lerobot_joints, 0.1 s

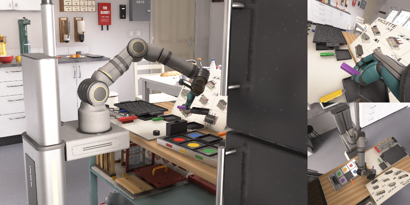R joints -5 45 -32 80 69 75 -82, 549 -5 974, -24 29 -93, 75 66 2, 11, tips 13 28 104, 20 51 105, 6 51 105. Torso joints 576. Base. Camera -612 -1451 1409, 54 81 -22, 83 -56 0
{"j1.pos": -4.7, "j2.pos": 45.5, "j3.pos": -31.9, "j4.pos": 79.5, "j5.pos": 69.5, "j6.pos": 75.3, "j7.pos": -82.2, "grip.pos": 13, "thumb_x.pos": 12.7, "thumb_y.pos": 27.7, "thumb_z.pos": 103.8, "index_x.pos": 20.3, "index_y.pos": 50.8, "index_z.pos": 105.0, "middle_x.pos": 5.5, "middle_y.pos": 51.2, "middle_z.pos": 105.1, "t1.pos": 576.4, "forward.pos": 0.0, "left.pos": 0.0, "turn_left.pos": 0.0}

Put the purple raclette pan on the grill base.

{"j1.pos": -4.6, "j2.pos": 42.9, "j3.pos": -35.2, "j4.pos": 85.9, "j5.pos": 75.4, "j6.pos": 66.5, "j7.pos": -77.2, "grip.pos": 0, "thumb_x.pos": 14.7, "thumb_y.pos": 44.9, "thumb_z.pos": 97.5, "index_x.pos": 18.8, "index_y.pos": 42.4, "index_z.pos": 102.1, "middle_x.pos": 4.9, "middle_y.pos": 42.5, "middle_z.pos": 101.1, "t1.pos": 577.3, "forward.pos": 0.1, "left.pos": -0.2, "turn_left.pos": 0.0}
